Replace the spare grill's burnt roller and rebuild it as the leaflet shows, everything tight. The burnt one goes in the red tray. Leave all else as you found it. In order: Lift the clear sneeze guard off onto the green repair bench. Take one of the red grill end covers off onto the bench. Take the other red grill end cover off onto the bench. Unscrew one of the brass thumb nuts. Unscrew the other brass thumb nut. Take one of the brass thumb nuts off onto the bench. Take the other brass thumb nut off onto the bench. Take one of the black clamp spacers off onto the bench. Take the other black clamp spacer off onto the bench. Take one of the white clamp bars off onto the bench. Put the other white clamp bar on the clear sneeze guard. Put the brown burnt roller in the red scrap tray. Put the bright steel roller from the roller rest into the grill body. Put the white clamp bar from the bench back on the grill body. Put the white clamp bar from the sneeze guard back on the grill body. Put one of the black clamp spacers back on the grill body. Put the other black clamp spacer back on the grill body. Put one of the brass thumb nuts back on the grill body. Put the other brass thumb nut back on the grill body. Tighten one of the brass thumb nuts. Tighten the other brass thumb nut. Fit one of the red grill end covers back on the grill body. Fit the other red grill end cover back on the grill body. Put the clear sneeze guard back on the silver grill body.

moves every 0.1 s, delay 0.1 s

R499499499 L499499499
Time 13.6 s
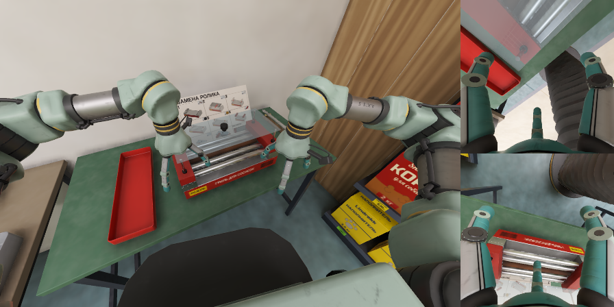C546 R546599329500600500402500481142t500418647i571541647m429541647e614551315 L465597331500600500598500519142t500582647i571459647m429459647e401541301 E488545

R499496499 L499496498
R499489498e499491501 L499489498e501491501
R499479498e499481501 L500479498e501481501
R499471498e499472501 L500471499e501473501
R500469499e499470501 L500469499e501471501
R500472499e499472501 L499472498e500473501
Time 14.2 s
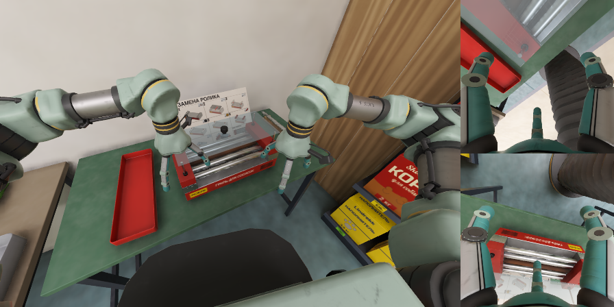C546 R546598329500600500402500481142t500418647i571541647m429541647e614550314 L465596331500600500598500519142t500582647i571459647m429459647e401541301 E488545

R500479499e499480501 L499479499e501481501
L499489499e499491500
Le500497500
hold
hold
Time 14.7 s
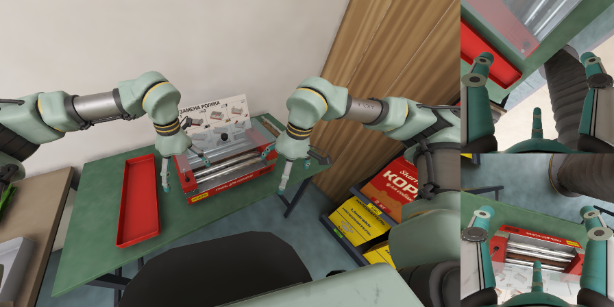C546 R546599329500600500402500481142t500418647i571541647m429541647e614551315 L465597331500600500598500519142t500582647i571459647m429459647e401542301 E488545

hold
hold
R499490498
R499483499
R499483499
hold
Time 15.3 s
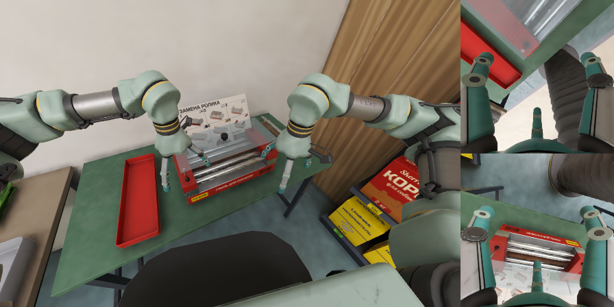C546 R546597329500600500402500481142t500418647i571541647m429541647e614550314 L465597331500600500598500519142t500582647i571459647m429459647e401541301 E488545

hold
R499498498
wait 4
R498497498
R498497497
hold
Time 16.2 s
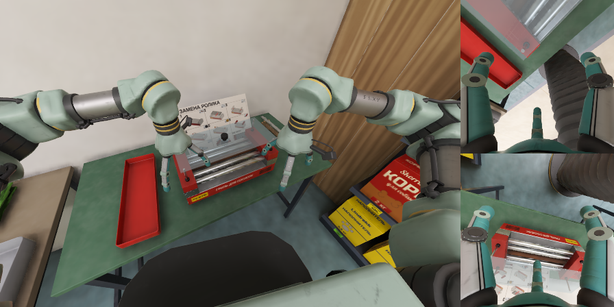C546 R546595329500600500402500481142t500418647i571541647m429541647e614548315 L465597331500600500598500519142t500582647i571459647m429459647e401541301 E488545

hold
hold
hold
B503495503
B507485509
B513474515
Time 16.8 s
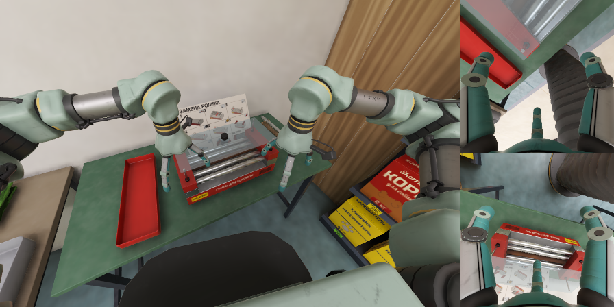C546 R546594329500600500402500481142t500418647i571541647m429541647e614548315 L465597331500600500598500519142t500582647i571459647m429459647e402541302 E488545

B519464521
B524456526
B527449530
B530445532
B531443534
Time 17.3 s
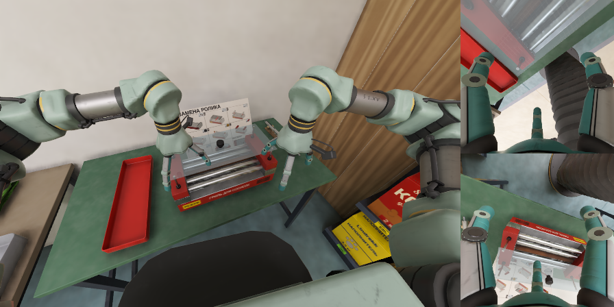C546 R546594330500600500402500481142t500418647i571541647m429541647e614548315 L465597332500600500598500519142t500582647i571459647m429459647e402541302 E488545

B530444534
B529447532
B526452528
B522458524
B517467519
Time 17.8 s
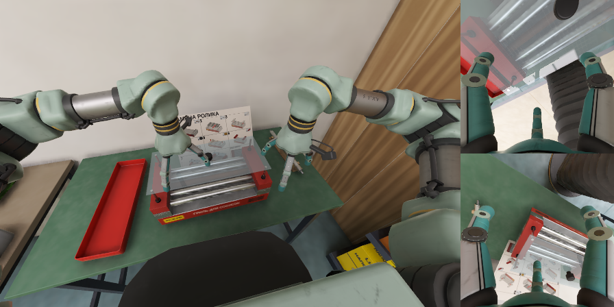C546 R546594329500600500402500481142t500418647i571541647m429541647e612548314 L464597331500600500598500519142t500582647i571459647m429459647e400541301 E488545

B512478513
B506489507
hold
hold
hold
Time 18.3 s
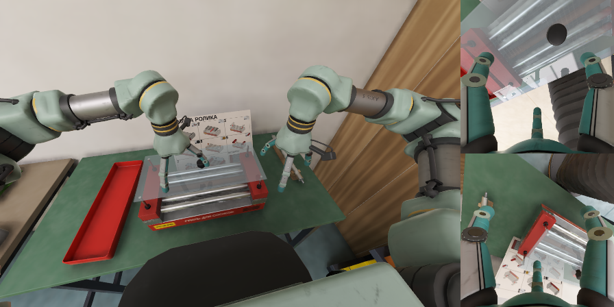C546 R545594328500600500402500481142t500418647i571541647m429541647e612548314 L464597330500600500598500519142t500582647i571459647m429459647e399541299 E488545

hold
hold
hold
hold
hold
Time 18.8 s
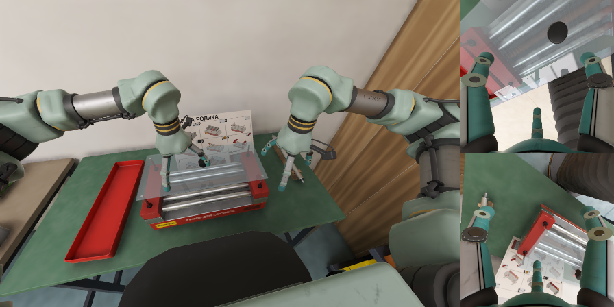C546 R546594329500600500402500481142t500418647i571541647m429541647e613548315 L465597331500600500598500519142t500582647i571459647m429459647e401541301 E488545

hold
hold
hold
hold
E504504
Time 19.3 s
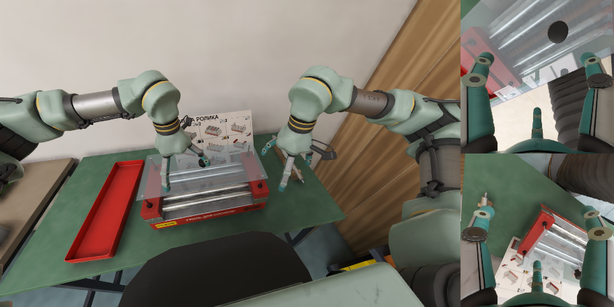C546 R546594329500600500402500481142t500418647i571541647m429541647e614548315 L465597331500600500598500519142t500582647i571459647m429459647e401541301 E488545

E519520
E538540
E548551
E539541
hold
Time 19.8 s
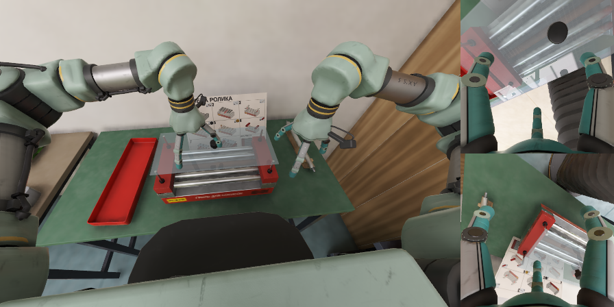C553 R558592324500600500400500493142t500418647i571541647m429541647e623546302 L477594336500600500600500507142t500582647i571459647m429459647e410539315 E495553

hold
hold
hold
hold
hold
R501498498500489500500t500502500i498499500m502499500 L499497499
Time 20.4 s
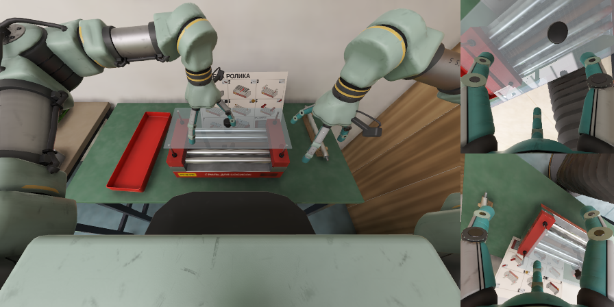C558 R565590321500600500400500501142t500418647i571541647m429541647e628544294 L485593339500600500600500499142t500582647i571459647m429459647e417537323 E500557

R503497497500476500500t500511500i491495500m509495500 L499495499t500496500i496502500m504502500
R506496496500460500500t500512500i490494500m510494500 L500493499t500488500i489506500m511506500
R508495495500448500500t500510500i491495500m509495500 L501492500t500488500i490506500m510506500
R509494495500441500500t500507499i491495499m509495499 L504493502t500490500i491506500m509506500
R509494495501438500500t500506500i491495500m509495500 L506495504t500494500i491506500m509506500
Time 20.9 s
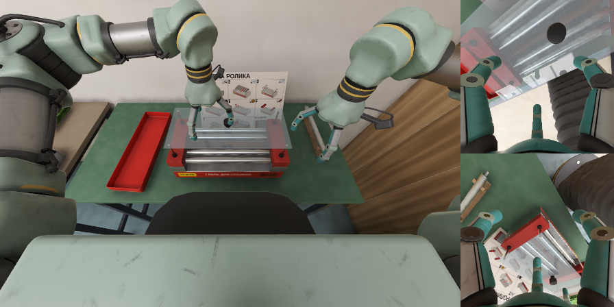C558 R567590320500600500411500455121t500431647i560534647m440534647e629542291 L486591339500600500600500499124t500570647i561465647m439465647e417536323 E500557

R509494495501437500500t500505500i491494500m509494500 L509497505t500495500i490506500m510505500
R509495495500437500500t500506500i490494500m510494500 L511498507t500495500i490505500m510505500
R510494495500437500500t500507500i492495500m508495500 L513498509t500494500i490505500m510505500
R509494495500437500500t500508500i496498500m504498500 L514498510t500493500i490505500m510506500
R510494495500437500500t500508500i497499500m503499500 L514499510t500492500i490506500m510506500
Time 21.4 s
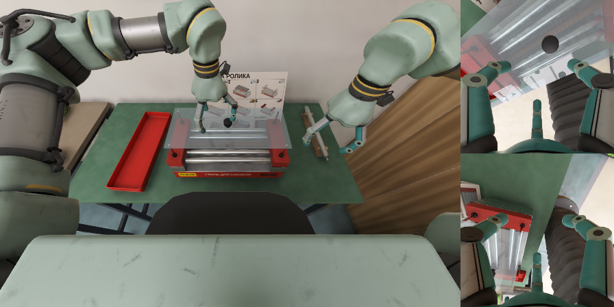C558 R571588318500600500480500402094t500441647i546526647m454526647e632538286 L490590343500600500600500499097t500561647i547473647m453473647e422535324 E500557

R509494495500436500500t500500501i494497500m506497500 L514499509t500491500i490506500m510506500
R509494495500436500500t500513499i477487495m523487495 L513499508t500491500i490506500m510506500
R509494495501437500500t500502500i500500499m500500499 L512498508501501500500t500491500i491506500m509506500
R509495495501437500500t500502499i506503500m494503500 L511498508t500490500i495503500m505503500
R509494495500437500500t500501500i509505502m491505502e504490489 L511499507t500488500i496502500m504502500
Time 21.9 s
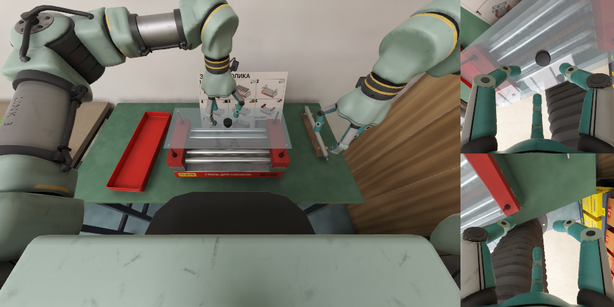C558 R576586317500600500566500425071t500451647i535520645m465520645e635535281 L496590347500600500600500499066t500548647i533481647m467481647e428535326 E500557

R509494495500437500500t500499500i506503501m494503501 L510499506t500492500i499501500m501501500
R509494496500437500500 L508499505t500491498i486508496m514508496
R509494495500437500500i502501500m498501500 L506500504t500496500i499500500m501500500
R509495495500437500500 L505500503t500490498i490506497m510506497
R509494495500441500500 L503501502t500500501i506497501m494497501
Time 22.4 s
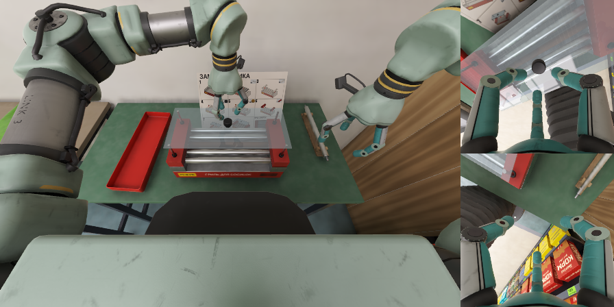C558 R580584315500600500600500507085t500449647i544525647m456525647e637532276 L500590350500600500600500498046t500535646i525485646m475485646e433534327 E500557

R508495496500446500500 L502502501i505497501m495497501
R506495497500457500500 L500502500
R504497497500469500500 L499502499
R501497498500482500500
R500498498
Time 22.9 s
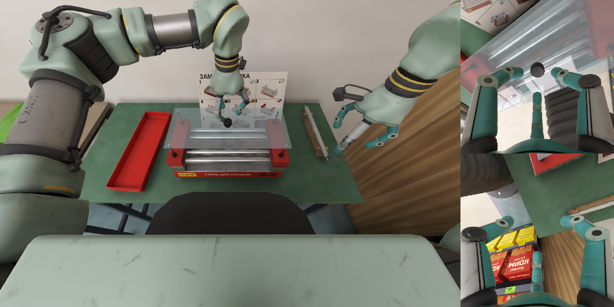C558 R583583314499600499575501566086t500449647i544525647m456525647e638531272 L501591351500600500600500498053t500535647i530483647m470483647e435535327 E500557

hold
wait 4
L499498498
L498498497
hold
L498498498
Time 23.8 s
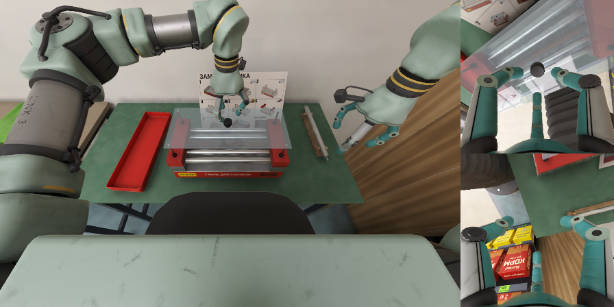C558 R583583314500600499572501570086t500449647i544525647m456525647e639531272 L501592350500600500600500498053t500535647i530483647m470483647e435535327 E500557

hold
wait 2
L499508499
L500517500499500499500
L500525500
L500525500
